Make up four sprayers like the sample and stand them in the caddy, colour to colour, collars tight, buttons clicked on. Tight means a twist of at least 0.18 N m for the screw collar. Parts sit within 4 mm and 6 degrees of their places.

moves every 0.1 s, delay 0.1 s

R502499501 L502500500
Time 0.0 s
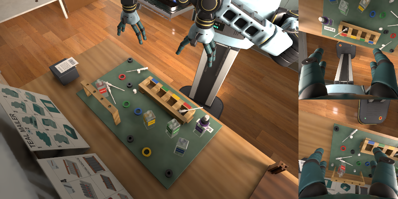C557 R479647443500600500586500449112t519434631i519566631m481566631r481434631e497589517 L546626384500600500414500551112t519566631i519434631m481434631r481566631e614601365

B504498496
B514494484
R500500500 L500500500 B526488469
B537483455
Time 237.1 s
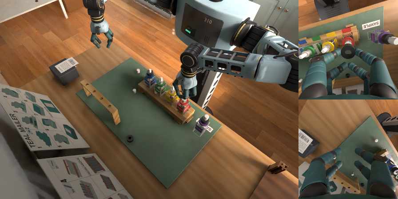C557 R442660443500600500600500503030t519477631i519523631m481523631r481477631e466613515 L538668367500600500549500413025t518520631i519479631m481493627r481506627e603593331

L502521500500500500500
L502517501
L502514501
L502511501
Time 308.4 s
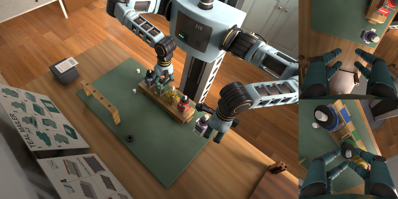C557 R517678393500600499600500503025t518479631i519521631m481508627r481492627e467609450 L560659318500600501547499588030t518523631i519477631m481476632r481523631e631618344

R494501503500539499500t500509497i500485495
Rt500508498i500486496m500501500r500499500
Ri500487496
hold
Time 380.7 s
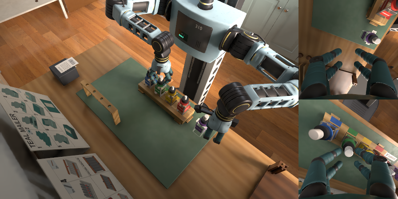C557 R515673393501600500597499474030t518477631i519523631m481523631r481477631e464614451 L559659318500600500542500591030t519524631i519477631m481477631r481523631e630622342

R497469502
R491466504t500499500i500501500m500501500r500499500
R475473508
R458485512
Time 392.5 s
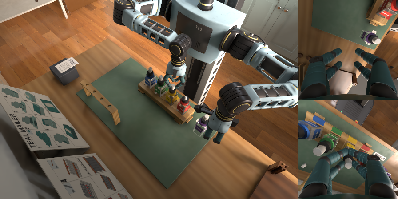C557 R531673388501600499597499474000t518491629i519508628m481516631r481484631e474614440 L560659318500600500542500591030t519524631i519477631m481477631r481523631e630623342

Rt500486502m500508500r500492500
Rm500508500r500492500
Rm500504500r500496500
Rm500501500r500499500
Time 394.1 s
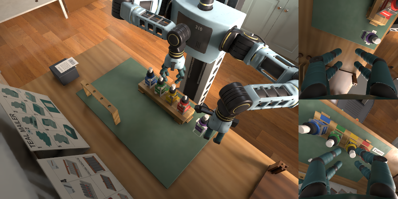C557 R524663387499600493597499474032t518476631i519524631m481524631r481476631e469610447 L560660318500600500542500591030t519524631i519477631m481477631r481523631e630623342

R431525498478501506500
R430530498475501507500
R431533498473501508500
R432536498471500509500
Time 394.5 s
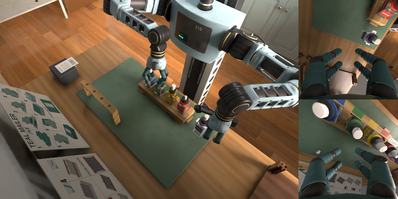C557 R502670385493595470597499474032t518476631i519524631m481524631r481476631e457616464 L559659318500600500542500591030t519524631i519477631m481477631r481523631e630623342

R433537497471500509500e478532560
R434539497471500509500e484534558
R434540496472500508500e490537553
R435541496473500508500e496544547 Le498499499
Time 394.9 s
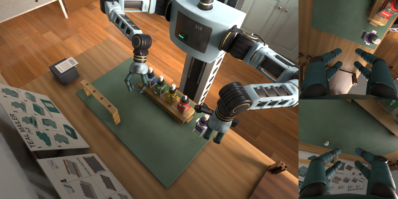C557 R481682383485580442597499474032t518476631i519524631m481524631r481476631e451626482 L559659318500600500542500591030t519524631i519477631m481477631r481523631e630622342

R438541494476500507500e501552540
R443540493480500507500e505554531
R454535492485500505500e507548519
R466528492490500504500e507538510
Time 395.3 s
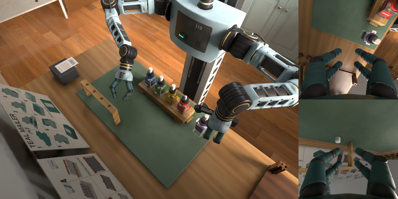C557 R461694379480562424597499474032t518476631i519524631m481524631r481476631e451642493 L559659318500600500542500591030t519524631i519477631m481477631r481523631e630622342

R480517495
R490509497
R497503499498501501500
hold
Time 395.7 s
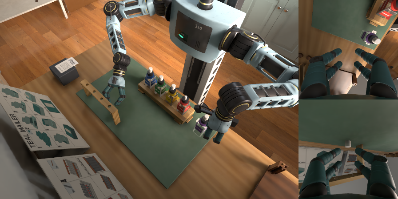C557 R455699377479557420597500475032t518476631i519524631m481524631r481476631e452647494 L559659318500600500542500591030t519524631i519477631m481477631r481523631e630622342

hold
hold
hold
R498505493e502508491
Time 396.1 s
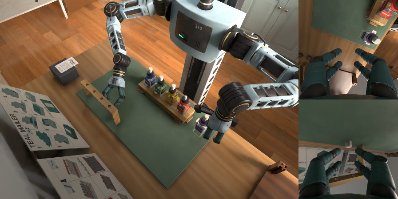C557 R454700377478556420597500474032t518476631i519524631m481524631r481476631e453648494 L559659318500600500542500591030t519524631i519477631m481477631r481523631e630622342

R496510485e503514485
R494514479e505520480
R494515478e506520480
R496512482e507519483
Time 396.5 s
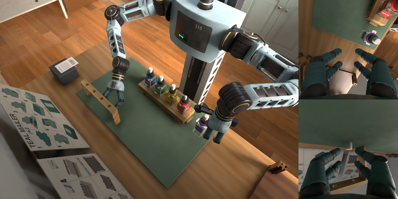C557 R453703371478556420597500474032t518476631i519524631m481524631r481476631e454653489 L559659318500600500542500591030t519524631i519477631m481477631r481523631e630622342

R497509487e506515488
Re504510493
hold
hold
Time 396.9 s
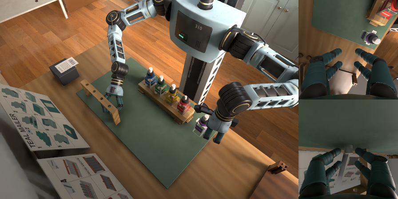C557 R452706368478556420597500474032t518476631i519524631m481524631r481476631e455656486 L559659318500600500542500591030t519524631i519477631m481477631r481523631e630622342

Rt500507500i500494500m500494500r500506500
R500500501t500513500i500488500m500488500r500512500
Ri500488500m500488500r500512500
Rt500503499i500496499m500496499r500504499
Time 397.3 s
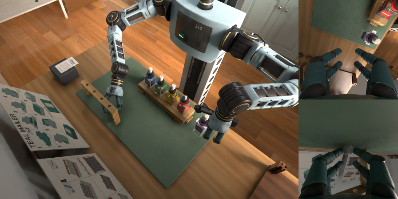C557 R452706368478556420597500474016t518485632i519517632m481515631r481484631e455657486 L559659318500600500542500591030t519524631i519477631m481477631r481523631e630622342

Rt500505497i500491496m500493497r500506497
Rt500508496i500486494m500490495r500509495
hold
Rt500509497m500493497r500507497
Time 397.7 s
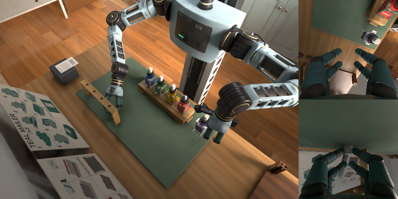C557 R452706368478556420597500474015t518485631i519516631m481507627r481492627e455657486 L559659318500600500542500591030t519524631i519477631m481477631r481523631e630622342

Rm500497499r500504499
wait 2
R502495507e501502506
R506490513e501503514
R514484523
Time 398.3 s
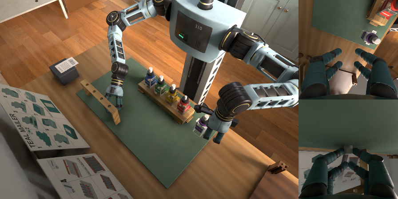C557 R452705369478556420597500474015t518485631i519516631m481507628r481493628e455657488 L559659318500600500542500591030t519524631i519477631m481477631r481523631e630622342

R523481529
R530484529
R533492526e506508522
R527502519e508514515
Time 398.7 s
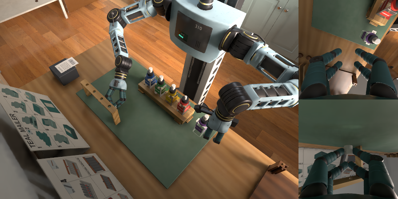C557 R459700377478556420596500474015t518485631i519516631m481507628r481493628e456658496 L559659318500600500542500591030t519524631i519477631m481477631r481523631e630622342

R519510512e514525512
R511514506e518531509
R505515503e521533507
R501512503e518527506
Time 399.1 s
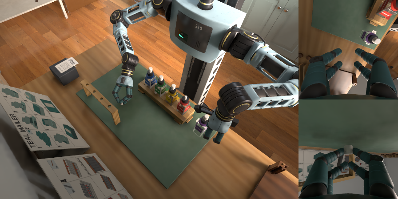C557 R465703380478556420597500474015t518485631i519516631m481507628r481493628e461666499 L559659318500600500542500591030t519524631i519477631m481477631r481523631e630622342

R500509503e514520504
Re508512502
hold
hold
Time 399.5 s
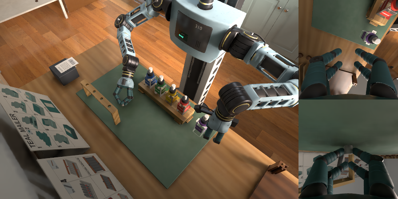C557 R465706381478556420597500474015t518485631i519516631m481507628r481493628e464671501 L559659318500600500542500591030t519524631i519477631m481477631r481523631e630622342

hold
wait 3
R501499500
hold
hold
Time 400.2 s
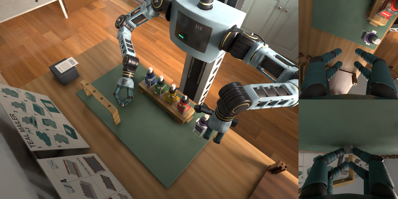C557 R465706381478556420597500474015t518485631i519516631m481507628r481493628e464671500 L559659318500600500542500591030t519524631i519477631m481477631r481523631e630622342

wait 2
Rt500504499i500493498m500498500r500501500
Rt500501500i500501500m500501500r500501500
Rt500498500i500502500m500502500r500498500
Rt500496500i500504500m500504500r500496500
Rt500492500i500506500m500510501r500490501
Rm500511502r500488502
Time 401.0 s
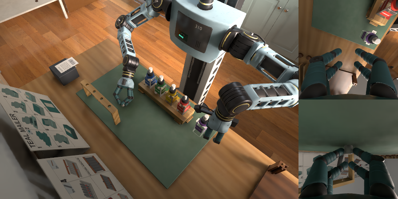C557 R465706381478556420597500474021t518482631i519519631m481509628r481491628e464671500 L559659318500600500542500591030t519524631i519477631m481477631r481523631e630622342

Rt500496500i500503500m500511502r500489502
Rm500507502r500493502
Rm500505502r500495502
Rm500503501r500497501
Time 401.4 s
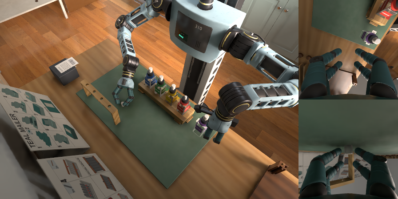C557 R465706381478556420597500474030t518477631i519523631m481521630r481479630e464671500 L559659318500600500542500591030t519524631i519477631m481477631r481523631e630622342

hold
hold
R501493500502501499500
R500486500506502498500
R499482499517505494500
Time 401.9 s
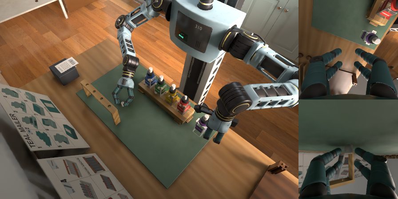C557 R465705381478557421596500473030t518477631i519523631m481523631r481477631e464671500 L559659318500600500542500591030t519524631i519477631m481477631r481523631e630622342

R499482498529508490500t500499500i500501500m500501500r500499500
R499484497539511486500
R499484496546512482500
R499485494548512480500
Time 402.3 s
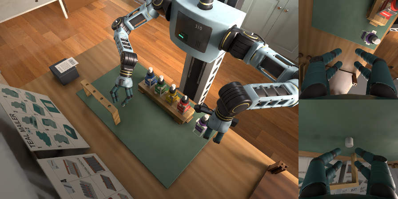C557 R464701380479579443593499464032t518476631i519524631m481523631r481476631e461668489 L559659318501600500542500591030t519524631i519477631m481477631r481523631e630622342

R498486493547512478500
R499491493539510481500
R499495494530508485500
R500498497518504490500
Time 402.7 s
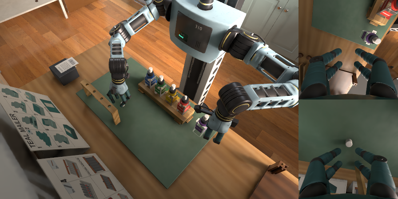C557 R463698378496600492587499452032t518476631i519524631m481524631r481476631e463658458 L559660318500600500542500591030t519524631i519477631m481477631r481523631e630622342

R499499499509502495500
hold
hold
hold
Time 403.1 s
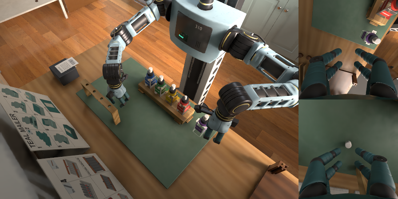C557 R463698378501600500587500450032t518476631i519524631m481524631r481476631e465656454 L559659318500600500542500591030t519524631i519477631m481477631r481523631e630622342

hold
R501509501
R501519502499500501500
R501526502
R501527502
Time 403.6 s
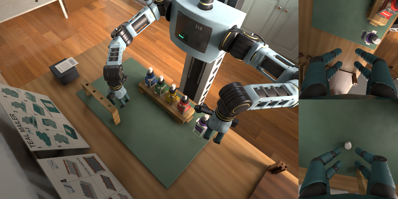C557 R463702378500600500587500450032t518476631i519524631m481524631r481476631e466658454 L559659318500600500542500591030t519524631i519477631m481477631r481523631e630622342

R501522502
R501517501
hold
hold
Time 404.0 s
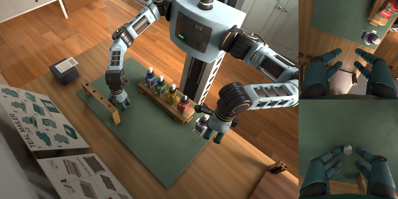C557 R464709378500600500587500450032t518476631i519524631m481524631r481476631e467660455 L559659318500600500542500591030t519524631i519477631m481477631r481523631e630622342

R500501502
Rt500506500i500493500m500494500r500506500
Rt500512500i500487500m500488500r500512500
Rt500512500m500488500r500512500
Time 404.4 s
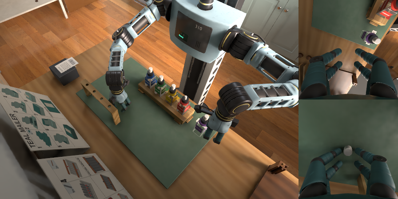C557 R464709378500600500587500450022t518481631i519519631m481519631r481481631e467660455 L559659318500600500542500591030t519524631i519477631m481477631r481523631e630622342

Rt500503499i500494498m500495499r500505499
Rt500504498i500491496m500493497r500507497
R500500501t500507496i500486493m500491495r500509495
Ri500488495
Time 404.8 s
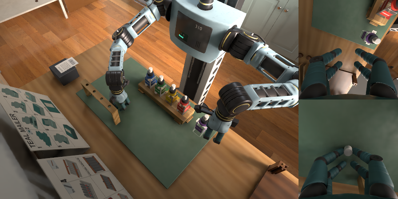C557 R464709378500600500587500450015t518484631i519515631m481510629r481490629e467660455 L559659318500600500542500591030t519524631i519477631m481477631r481523631e630622342

Rt500510497i500487495m500493497r500507497
Rr500504499
hold
Rt500509497
hold
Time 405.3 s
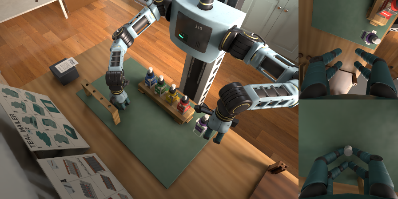C557 R464709378500600500587500450015t518485631i519515631m481507628r481494628e467660455 L559659318500600500542500591030t519524631i519477631m481477631r481523631e630622342

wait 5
R500491502
R503481501
R513469499
R526460496
R542456492e502480484
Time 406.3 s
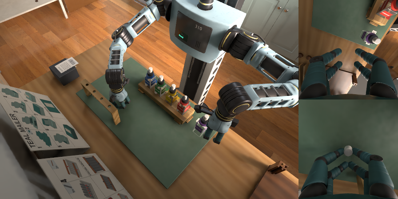C557 R465703378500600499587500450015t518485631i519515631m481507628r481494628e466658454 L559659318500600500542500591030t519524631i519477631m481477631r481523631e630622342

R554457490e502471479
R562459489e503464476
R567462488e508464473
R569465488e514466470
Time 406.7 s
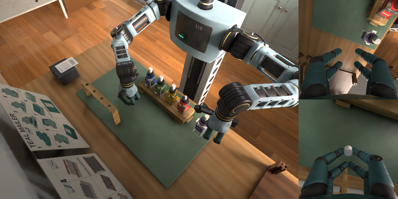C557 R482690374499600499587500450015t518485631i519515631m481507628r481494628e467649447 L560660318500600500542500591030t519524631i519477631m481477631r481523631e630622342

R570467488e520468468
R571468488e525467467
R571469487500501500500e531471467
R572471487e536469467
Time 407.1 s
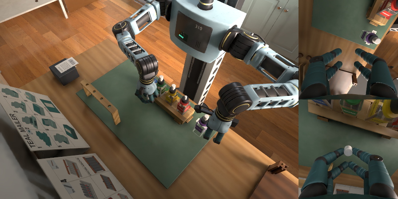C557 R504679370499600499587501450015t518485631i519515631m481507628r481494628e474639437 L559659318500600500542500591030t519524631i519477631m481477631r481523631e630622342

R572472487e540466469 Le500500500
R569474488e542459473
R564476489e543462477
R552480491e538471483
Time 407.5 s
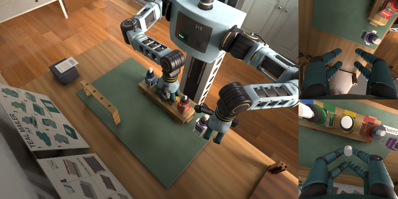C557 R526671366498600500586501449015t518485631i519515631m481507628r481494628e487627428 L560660318500600500542500591030t519524631i519477631m481477631r481523631e630622342

R540485494e531479488
R524491497
hold
hold
